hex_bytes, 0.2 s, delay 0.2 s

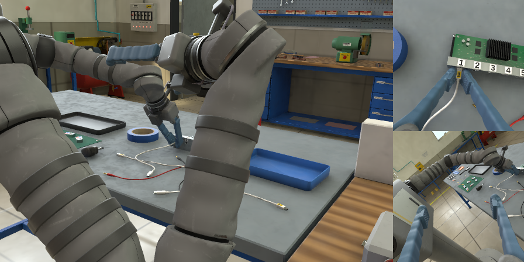R -82 93 685, -58 22 79, 78 42 46, 124. L -59 391 1205, 30 85 42, 82 -1 -57, 9. Camera 1282, 1 28 96, 100 -2 0

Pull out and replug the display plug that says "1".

8008008008008008000008007FF800800800800CDD
